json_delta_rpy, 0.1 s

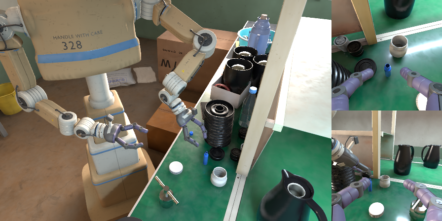R 397 96 211, 55 84 -5, 84 -55 0, 55, tips 0 -36 146, 0 36 147. L 432 339 132, 63 34 -70, 47 -88 -1, 44, tips 0 30 146, 0 -30 147. Camera 1020 -46 861, -72 28 -63, 38 93 -2

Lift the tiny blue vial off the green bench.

{"left": {"position": {"x": -2.6, "y": -1.8, "z": -5.6}}}
